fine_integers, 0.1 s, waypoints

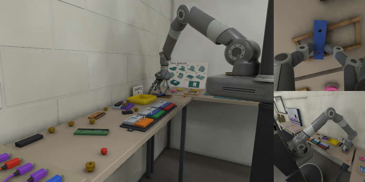R 630 -253 838, 2 0 -100, 99 -14 2, 23, tips 0 -25 176, 30 112 167, 0 21 178, -30 112 167. Base. Camera -129 963 1085, 64 -75 -17, -76 -65 1
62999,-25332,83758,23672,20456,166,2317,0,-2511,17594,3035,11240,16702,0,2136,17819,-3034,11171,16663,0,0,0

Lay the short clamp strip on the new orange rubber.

62352,-23929,86544,23588,20491,190,866,0,-2174,17484,3034,10740,17002,0,1415,17613,-3034,10371,17163,-1,0,12
